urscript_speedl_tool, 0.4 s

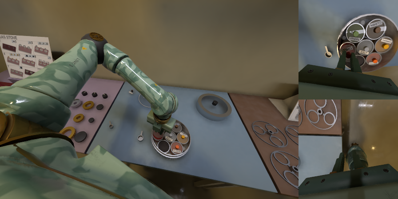R 491 372 -34, 0 100 -1, 9 -1 -100, 25. L 48 466 223, -1 100 1, 87 1 -50, 15. Base. Camera 554, 0 73 68, 100 0 0

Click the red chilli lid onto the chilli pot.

speedl(in_tool([0.000, 0.000, 0.000, 0.00, 0.00, 0.00]), a=5) # right
rq_move(198) # right
speedl(in_tool([-0.002, -0.005, 0.049, 0.00, 0.00, 0.00]), a=5) # left
rq_move(255) # left
set_base([0.000, 0.000, 0.000])
